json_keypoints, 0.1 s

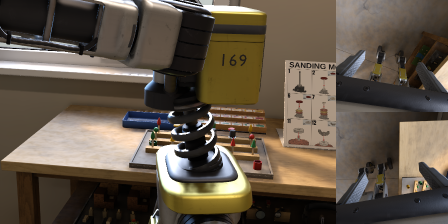R 352 -305 360, 0 0 -100, 0 -100 0, 110. L 398 63 313, 0 0 -100, 0 -100 0, 110. Base. Camera 115 815 502, -10 -95 -28, -100 9 4
{"right": {"points": [351.4, -305.2, 480.3, 351.6, -240.0, 360.4, 351.6, -370.0, 360.2]}, "left": {"points": [398.4, 63.3, 433.5, 398.3, -1.6, 313.4, 398.3, 128.4, 313.6]}, "base": [0.0, 0.0, 0.000]}

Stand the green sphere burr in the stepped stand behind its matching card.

{"right": {"points": [351.9, -304.9, 480.1, 352.0, -239.9, 360.1, 352.0, -369.9, 360.1]}, "left": {"points": [398.6, 63.7, 433.4, 398.6, -1.3, 313.5, 398.6, 128.7, 313.4]}, "base": [-60.2, 2.4, -0.063]}
